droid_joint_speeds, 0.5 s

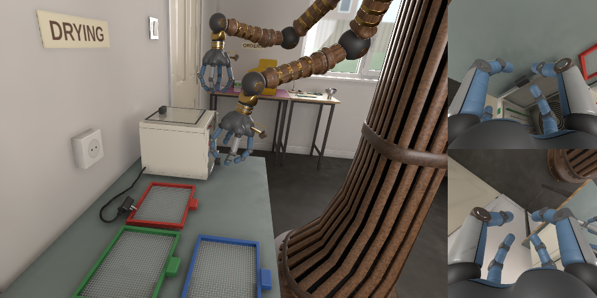R joints 46 48 -85 97 48 -98 -44, 653 -178 252, 0 0 -100, 0 100 0, 60, tips 0 -39 179, 40 0 179, 0 40 179, -40 0 179. L joints 89 -47 -52 104 -31 -60 -112, 504 155 60, 24 7 -97, -29 96 -1, 152, tips 0 40 179, 39 0 179, 0 -132 167, -40 0 179. Torso joints 625. Base. Camera 332 1003 450, 20 -90 -39, -97 -24 6

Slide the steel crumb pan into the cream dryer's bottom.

[0.00, 0.00, 0.00, 0.00, 0.00, 0.00, 0.00, 0.69, 0.000, 0.000, 0.000, 0.000, 0.000, 0.000, 0.000, 0.000, 0.000, 0.000, 0.000, 0.000, -0.01, 0.01, 0.11, 0.11, -0.11, -0.25, 0.55, 0.19, 0.000, 0.000, 0.000, 0.000, 0.000, 0.000, 0.000, -0.005, -0.004, 0.000, 0.000, 0.000, 0.002, 0.000, 0.000, 0.000]
